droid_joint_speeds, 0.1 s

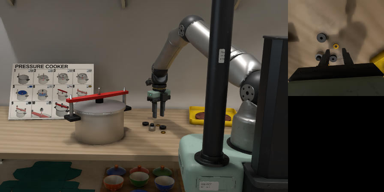R joints -29 59 -9 69 9 52 -22, 636 263 56, 0 0 -100, 65 -76 0, 37. Torso joints 580. Base. Camera -830 323 498, 97 1 -23, 1 -100 2

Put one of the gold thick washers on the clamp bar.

[0.02, 0.18, 0.03, -0.03, 0.01, -0.16, 0.00, 0.66, 0.001, 0.000, 0.000, 0.00]
